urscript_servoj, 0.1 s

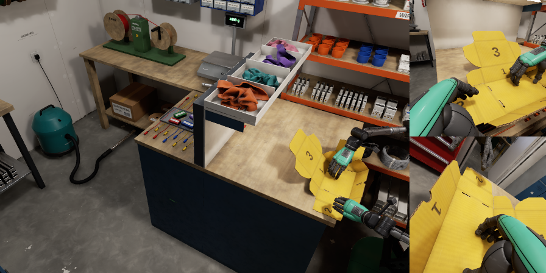R joints 46 29 -55 92 66 -64 -29, 474 -11 878, 1 -2 -100, 28 96 -1, 64, tips 15 7 124, 21 87 126, 4 86 125, -12 86 122, -27 88 109. L joints -31 68 7 120 99 -22 2, 393 228 921, 6 -66 -75, -98 10 -16, 94, tips 15 9 124, 21 -98 126, 4 -102 125, -13 -103 121, -28 -102 104. Torso joints 318. Base. Camera 532 1271 1982, 39 -67 -63, -86 -51 1
servoj([0.8020, 0.4994, -0.9651, 1.5988, 1.1490, -1.1138, -0.5126]) # right
rq_move(85) # right
set_thumb([0.015, 0.007, 0.124]) # right
set_index([0.021, 0.087, 0.126]) # right
set_middle([0.004, 0.086, 0.125]) # right
set_ring([-0.012, 0.086, 0.122]) # right
set_little([-0.027, 0.088, 0.109]) # right
servoj([-0.5479, 1.1895, 0.1271, 2.1030, 1.7281, -0.3823, 0.0265]) # left
rq_move(5) # left
set_thumb([0.015, 0.009, 0.124]) # left
set_index([0.021, -0.098, 0.126]) # left
set_middle([0.004, -0.102, 0.125]) # left
set_ring([-0.013, -0.103, 0.121]) # left
set_little([-0.028, -0.102, 0.104]) # left
set_torso([0.318])
set_base([0.000, 0.000, 0.0000])

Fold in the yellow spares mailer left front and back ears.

servoj([0.8057, 0.4942, -0.9741, 1.5813, 1.1413, -1.1249, -0.5109]) # right
rq_move(91) # right
set_thumb([0.015, 0.008, 0.124]) # right
set_index([0.021, 0.084, 0.126]) # right
set_middle([0.004, 0.085, 0.126]) # right
servoj([-0.4635, 1.1921, 0.0482, 2.0785, 1.7315, -0.3891, 0.0189]) # left
set_index([0.021, -0.103, 0.125]) # left
set_ring([-0.013, -0.103, 0.122]) # left
set_little([-0.028, -0.102, 0.103]) # left
set_base([0.000, 0.000, 0.0001])
